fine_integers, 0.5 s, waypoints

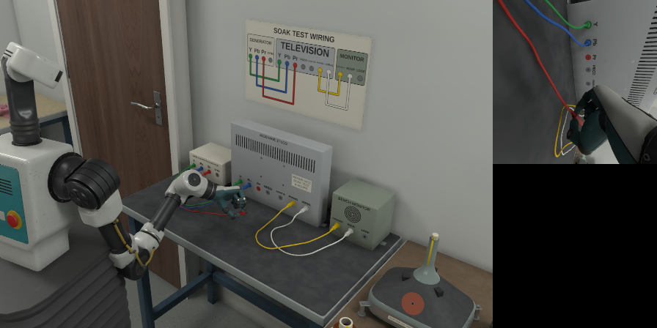R 511 -350 839, -7 -73 -68, 99 -12 3, 1, tips 18 35 105, 19 56 107, 7 46 62, -10 44 56, -22 43 50. Base. Camera -699 -936 1703, 81 38 -44, 43 -90 0
51140,-34976,83894,18577,16199,-7768,64,1778,3525,10521,1870,5600,10655,652,4577,6203,-1017,4369,5566,-2232,4265,5000,0,0,0

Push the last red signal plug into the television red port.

54516,-33926,85394,15470,19523,-5047,0,1892,4484,10036,2105,4599,10060,654,4577,6215,-1029,4295,5483,-2132,4166,5100,12,49,2
